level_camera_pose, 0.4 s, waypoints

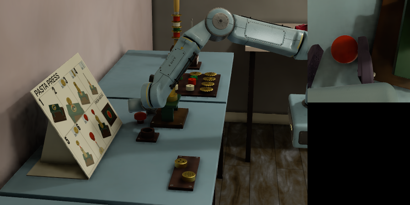R -36 670 1763, -13 56 82, 99 -1 16, 56. Camera 727, -1 34 94, 100 2 0
R491668691487556582599499516056

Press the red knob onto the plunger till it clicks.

R490674692487556582599500516056
